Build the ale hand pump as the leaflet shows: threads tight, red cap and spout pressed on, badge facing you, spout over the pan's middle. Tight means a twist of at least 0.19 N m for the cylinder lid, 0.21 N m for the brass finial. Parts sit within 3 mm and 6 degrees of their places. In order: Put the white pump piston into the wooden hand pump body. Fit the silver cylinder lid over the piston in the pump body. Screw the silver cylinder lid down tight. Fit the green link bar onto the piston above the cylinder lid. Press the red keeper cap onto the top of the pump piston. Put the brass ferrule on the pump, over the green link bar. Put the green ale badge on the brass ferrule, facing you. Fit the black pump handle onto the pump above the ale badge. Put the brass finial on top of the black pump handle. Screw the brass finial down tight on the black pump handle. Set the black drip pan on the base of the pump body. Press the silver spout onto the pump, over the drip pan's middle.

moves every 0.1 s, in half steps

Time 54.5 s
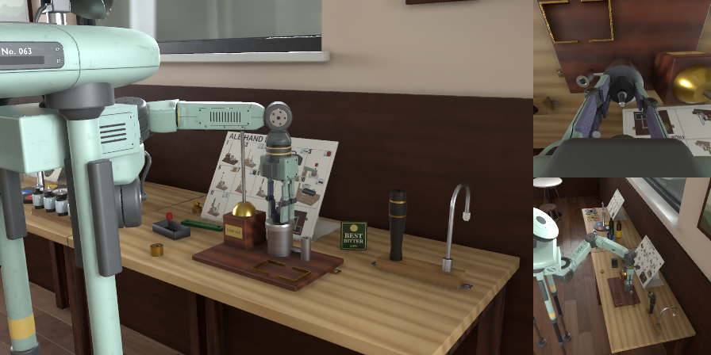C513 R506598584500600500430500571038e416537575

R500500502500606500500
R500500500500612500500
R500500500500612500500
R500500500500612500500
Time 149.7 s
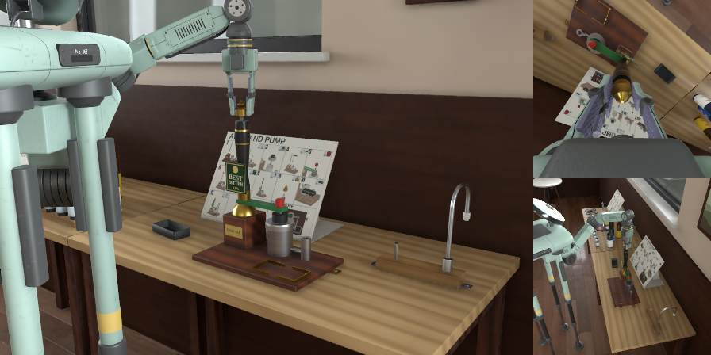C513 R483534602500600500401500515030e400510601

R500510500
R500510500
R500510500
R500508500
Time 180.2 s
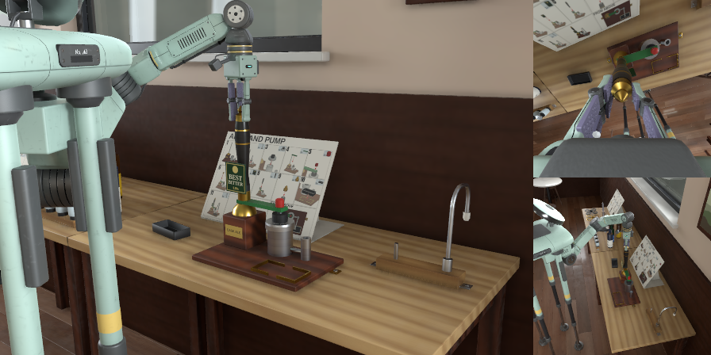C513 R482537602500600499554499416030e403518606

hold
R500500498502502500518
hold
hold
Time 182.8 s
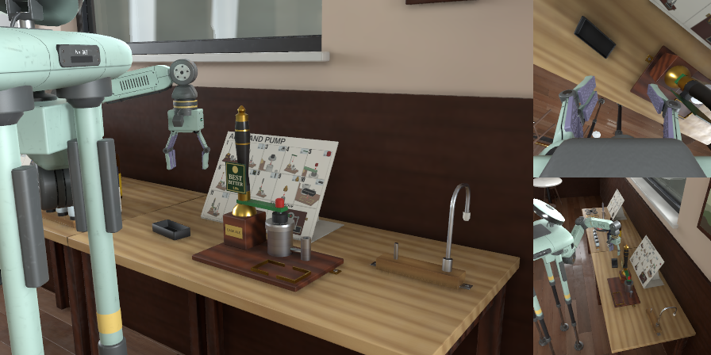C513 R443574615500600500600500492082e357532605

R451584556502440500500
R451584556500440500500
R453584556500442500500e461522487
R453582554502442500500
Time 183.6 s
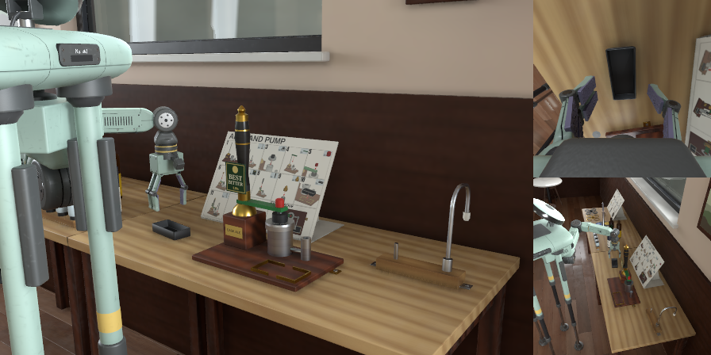C513 R425606636499600499577501564082e343543601

R486522517502484500500
R493510507500494500500
R498504502500498500500
hold
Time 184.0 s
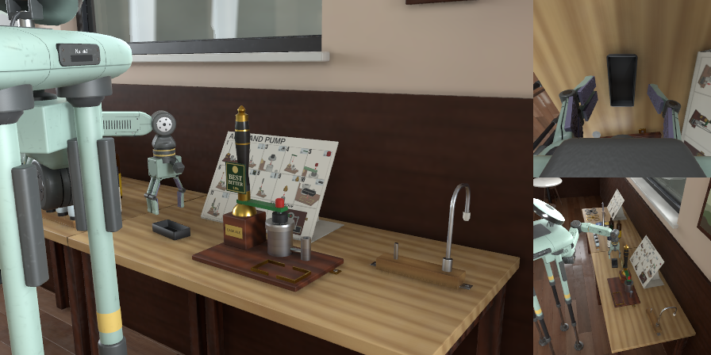C513 R424608637499600500573501568082e342544600

hold
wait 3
R500504498
R500512498
R502524500
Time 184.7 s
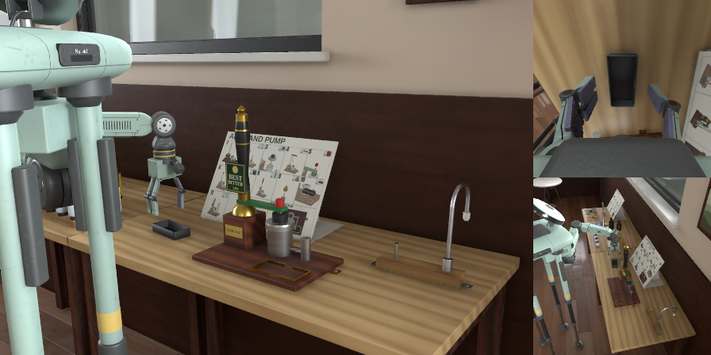C513 R424609637499600500574501568082e342545600

R502532500
R502540498
R500542498
R500536500
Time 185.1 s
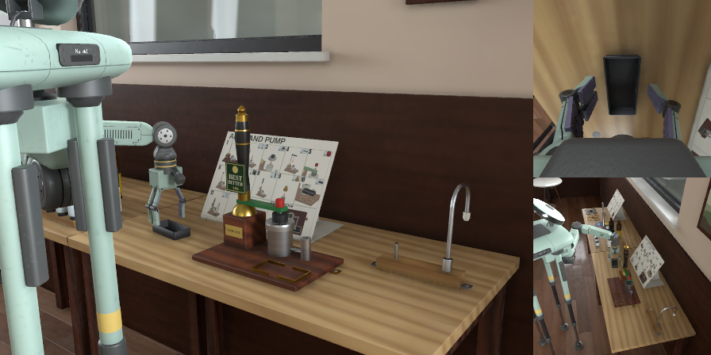C513 R424617637499600500574501568082e342548601

R500528500
R500518500
R500510500
R500504500
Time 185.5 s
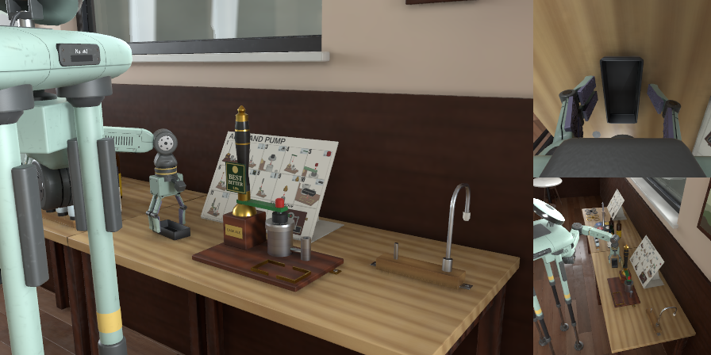C513 R424622637499600500574501568082e342551602

hold
R498500500500500500472
hold
R500500500
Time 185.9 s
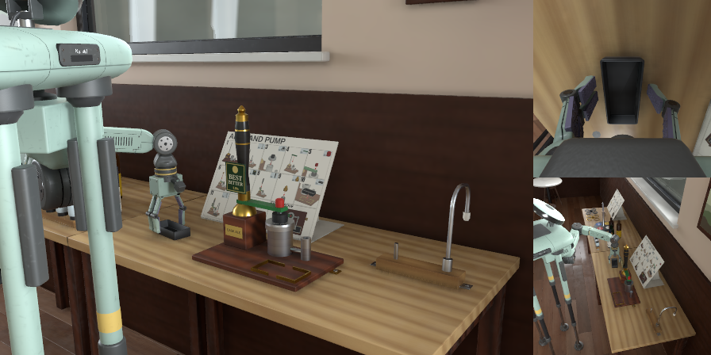C513 R424622637499600500574501568079e342551602

hold
hold
hold
hold
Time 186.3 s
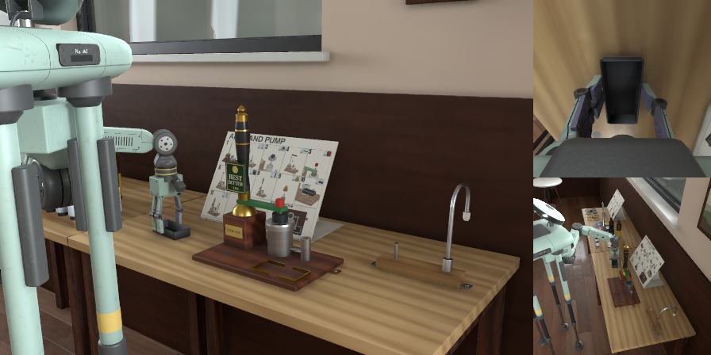C513 R424622637499600500574501568058e342551602

hold
R500500500500500500495
hold
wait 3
R500494500
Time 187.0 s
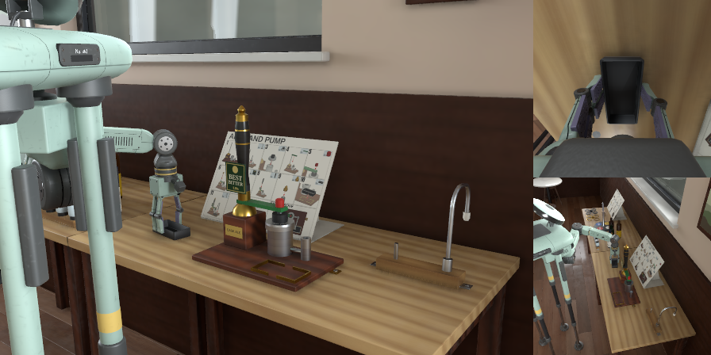C513 R424622637499600500574501568057e342551602

R500488498
R505480490
R510474479
R519468464
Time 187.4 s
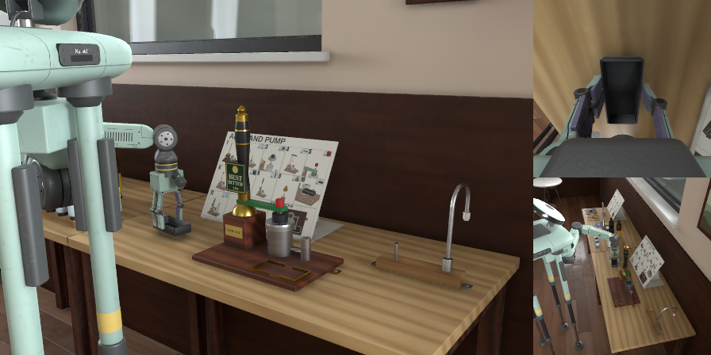C513 R426617634499600500574501568057e342548601

R527464446500498500500
R536464427500496500500
R544466413
R546470406498496500500
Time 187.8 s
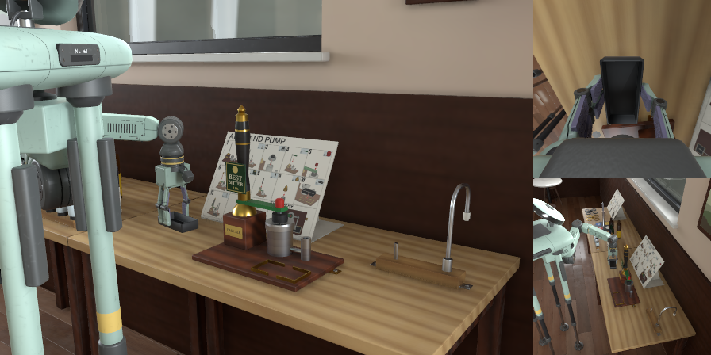C513 R434610618499600501572500569057e345543602

R549472402498496500500
R549472400498496500500
R551470400
R551470402498496500500
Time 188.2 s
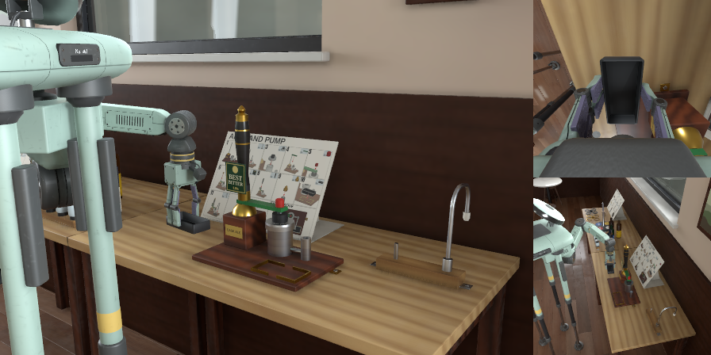C513 R444604597499600500570500571057e353537605

R551470402498496500500
R552474404498496500500e576478521
R556478409498496500500e588504530
R563488419498496500500e600508529
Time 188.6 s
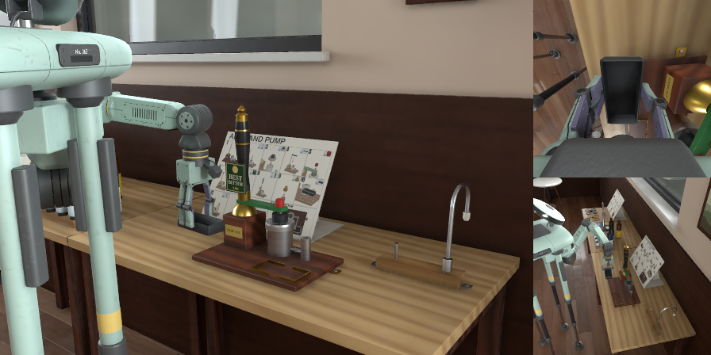C513 R456598577499600500568501574057e370533610

R572498430e609496517
R581512443500496500500e614490508
R593522452500496498500
R600530460500496498500
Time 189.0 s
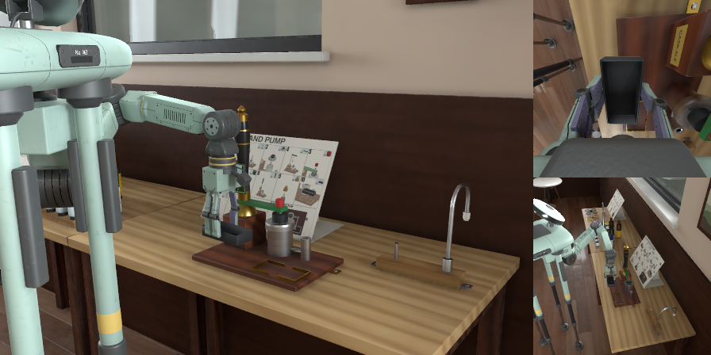C513 R474602565498600500566501575057e395531612

R599532466500496498500
R599534468500496498500
R595534470
R583530473500498498500
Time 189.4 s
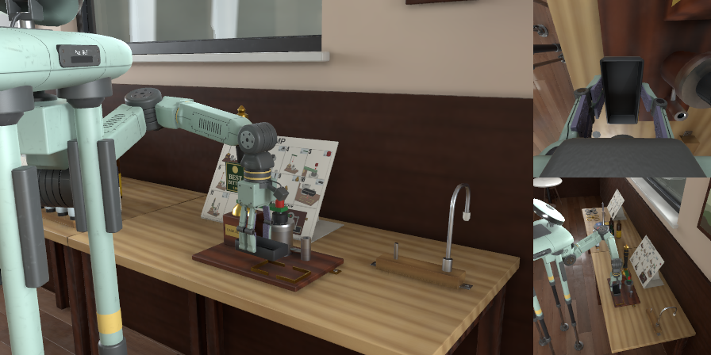C513 R495609558498600500564501577057e419534609

R568524478
R545514488500498496500
R527508494
R512504497
